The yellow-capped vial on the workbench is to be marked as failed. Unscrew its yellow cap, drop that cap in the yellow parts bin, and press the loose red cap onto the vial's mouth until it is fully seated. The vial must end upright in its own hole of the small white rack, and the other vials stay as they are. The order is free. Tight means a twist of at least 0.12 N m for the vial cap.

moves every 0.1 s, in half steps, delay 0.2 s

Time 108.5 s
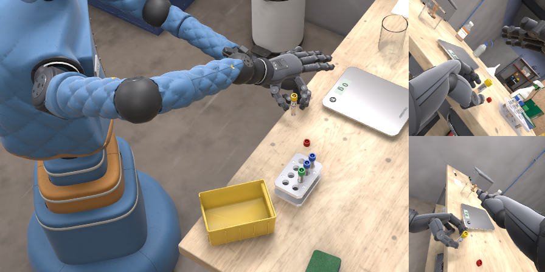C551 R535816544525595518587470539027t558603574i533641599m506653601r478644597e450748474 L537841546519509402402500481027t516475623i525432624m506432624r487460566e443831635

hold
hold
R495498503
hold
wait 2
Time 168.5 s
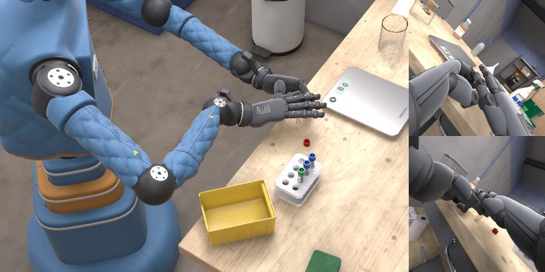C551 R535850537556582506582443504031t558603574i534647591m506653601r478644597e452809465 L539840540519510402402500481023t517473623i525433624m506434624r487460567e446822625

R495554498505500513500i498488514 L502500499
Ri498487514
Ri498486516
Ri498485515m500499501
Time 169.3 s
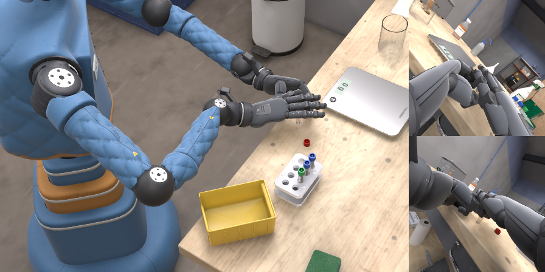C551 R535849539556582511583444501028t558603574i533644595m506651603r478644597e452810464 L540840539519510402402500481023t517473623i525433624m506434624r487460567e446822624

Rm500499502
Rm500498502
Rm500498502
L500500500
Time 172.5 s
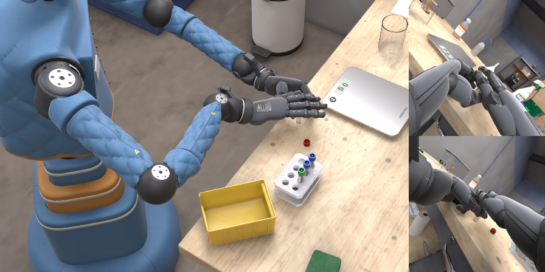C551 R534848536551586503586448505027t558603574i533640597m506653602r478644597e453807464 L540841539519510402402500481022t516472624i525433624m506434624r487460567e446823624

Ri500501499
Ri500500501
Ri500500501
Ri500501500
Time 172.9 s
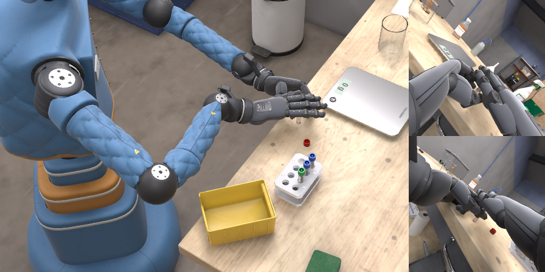C551 R534848536551586503586448505028t558603574i533642597m506653602r478644597e453806464 L540841539519510402402500481023t516473624i525433624m506434624r487460567e445823625

hold
hold
R498496501i500501500
R499494503i500499501
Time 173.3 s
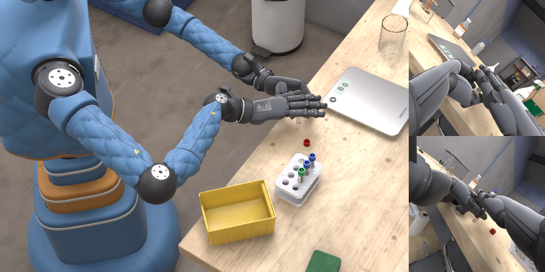C551 R534848536552586503585448505029t558603574i533644596m506653602r478644597e453806464 L540841539519510402402500481023t516473624i525433624m506434624r487460567e445823625

R497494504
R498496505i499496504
R498500505i500501499
R498502505i500502497
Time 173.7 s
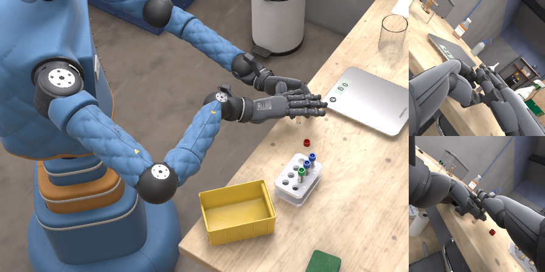C551 R535847537552586503585448505028t558603574i533642598m506653602r478644597e453806464 L540841539519510402402500481023t516473624i525433624m506434624r487460567e445823624

R497506504i500503496
R496506502i500501497
R498508501i500501497
R498512501i500501497
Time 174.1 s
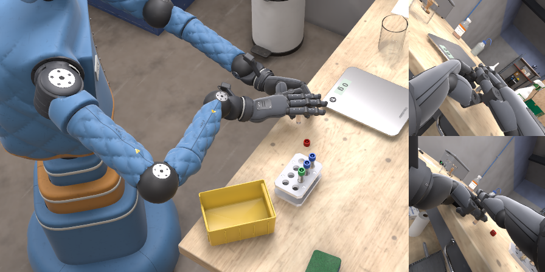C551 R535847537552585503585448505028t558603574i533642598m506653602r478644597e453807465 L540841539519510402402500481023t516473624i525433624m506434624r487460567e445823624

R497514499i500501497
R497516499i500500497
R498518496i500497501
R497516499i500498499
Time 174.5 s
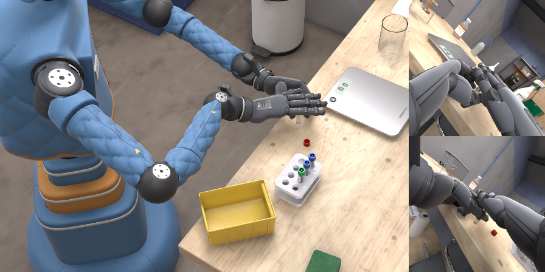C551 R535848538552585504585447505029t558603574i533644596m506653602r478644597e453807465 L540841539519510402402500481023t516473624i525433624m506434624r487460567e445823624

R497510499i500501497
Ri500499501
hold
Ri500498504m500499502
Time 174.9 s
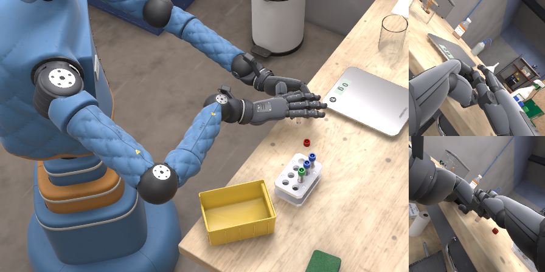C551 R535850537552585503585448505030t558603574i534644592m506654600r478644597e453808465 L540841539519510402402500481023t516473624i525433624m506434624r487460567e445823624

Ri500498504
Rm500498503
Ri500498504m500499501
R497506499i500498504
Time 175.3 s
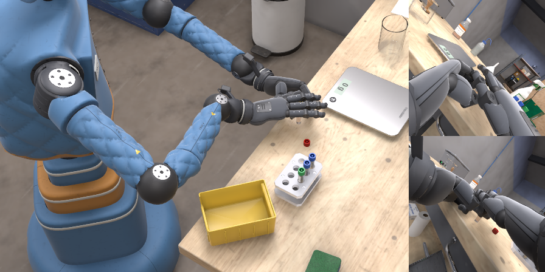C551 R535849537552585504585447505030t558603574i534644593m506655600r478644597e453808465 L540841539519510402402500481023t516473624i525433624m506434624r487460567e445823624

R496506497
R498504496i500497504m500498502
R498502496i499496505
R498500496i499495506
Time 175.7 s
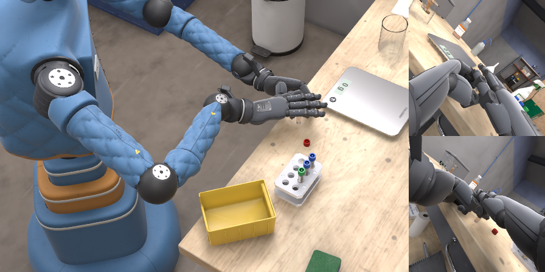C551 R535849537552585504585447505030t558603574i534645593m506654601r478644597e453808465 L540841539519510402402500481023t516473624i525433624m506434624r487460567e445823624

R499498498
R497496499m500501499
R498494501
R498492501
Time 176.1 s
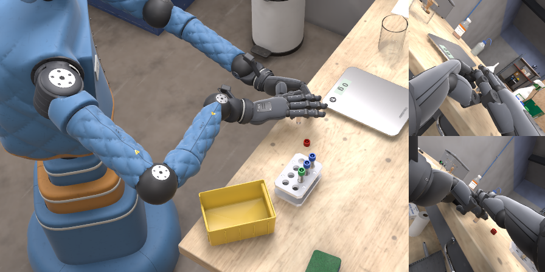C551 R535848537552585503585448505028t558603574i533642597m506652602r478644597e453807464 L540841539519510402402500481023t516473624i525433624m506434624r487460567e445823624

R498488501
R498486501
R498484501i500501499
R497484504i500502497
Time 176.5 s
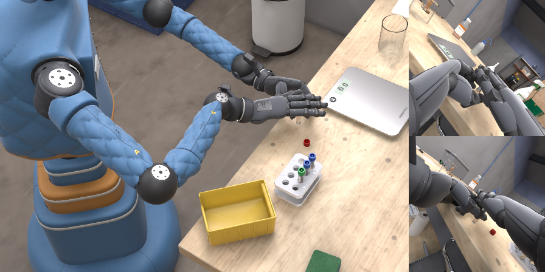C551 R535847536551586503586449505027t558603574i533640599m506653602r478644597e453807464 L540841539519510402402500481023t516473624i525433624m506434624r487460567e445823624

R497486504i500502497
R497490504i500502498
R497494504
hold
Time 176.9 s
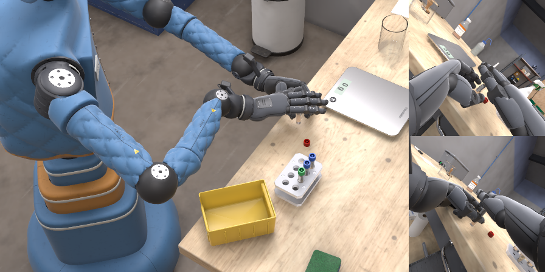C551 R535845537551586503586448505028t558603574i533642597m506653602r478644597e453806464 L540841539519510402402500481023t516473624i525433624m506434624r487460567e445823625

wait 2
R497500504
R497504504e506496506
R497506504
R497506504
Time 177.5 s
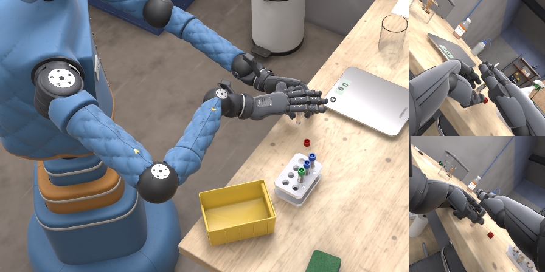C551 R535845537551586503586449505029t558603574i533643596m506653602r478644597e453805464 L540841539519510402402500481023t516473624i525433624m506434624r487460567e445823624

R496510502
R498508501
R498506501
R496508502
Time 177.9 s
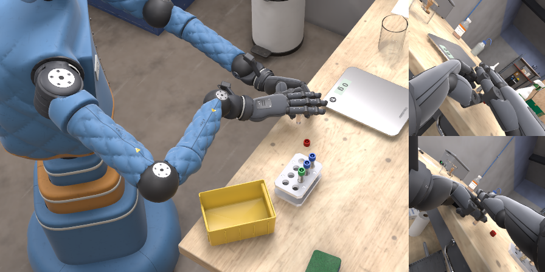C551 R535847537551586503586449505029t558603574i533643596m506653602r478644597e453806465 L540841539519510402402500481023t516473624i525433624m506434624r487460567e445822624

R496508502
R497508499
R497512499
R497514499
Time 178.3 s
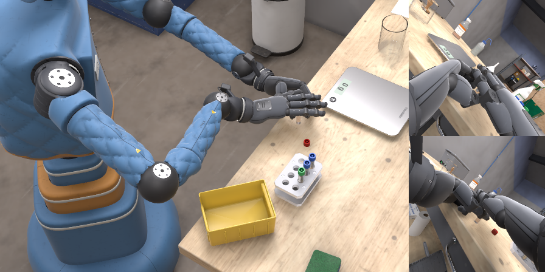C551 R535849538552585503585448505029t558603574i533643596m506654601r478644597e453807465 L540841539519510402402500481023t516473624i525433624m506434624r487460567e445822624

R498518501i500499501m500498502
R498520501
R496520500m500497504
Rm500498503
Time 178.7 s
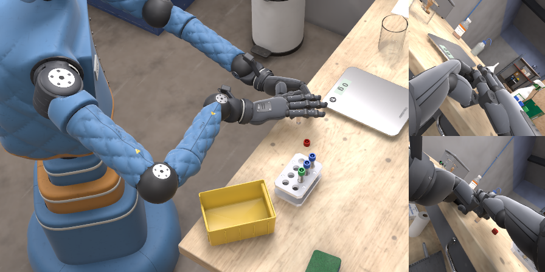C551 R535849537553585503585447505030t558603574i533643596m506655599r478644597e453808465 L540841539519510402402500481023t516473624i525433624m506434624r487460567e445822624

hold
Rm500496505
Rm500495506
Ri500499502m500495506
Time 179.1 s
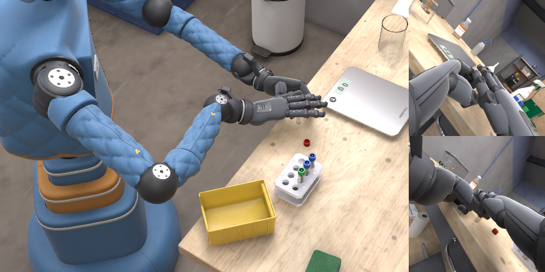C551 R535850537553584503584446505031t558603574i533643596m506656597r478644597e453808465 L540841539519510402402500481023t516473624i525433624m506434624r487460567e445822624

Rm500495506 Lt500497500i500502500m500502500
R495524498497500506500i500498502 Lt500495500i500504500m500505500
R495530498i500498502m500495506 Lt500495500i500504500
R495536498496502505500 L497496499t500495500i500505500m500505500
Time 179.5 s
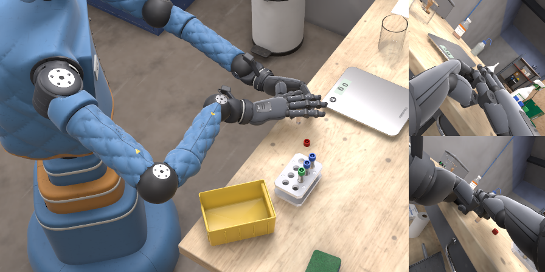C551 R535849537554584503584446505030t558603574i533644596m506655599r478644597e453808465 L540841539519510402402500481022t516473624i525434624m506434624r487460567e445822624

R495540498i500499501 Lt501500500i500505500m500505500
R494544497495500507500i500499501 Li500505500m500505500
R494546497m500492510 Li500505500m500500499
R495548498t498501500m500491512 Lt500498500i500501500m500501500
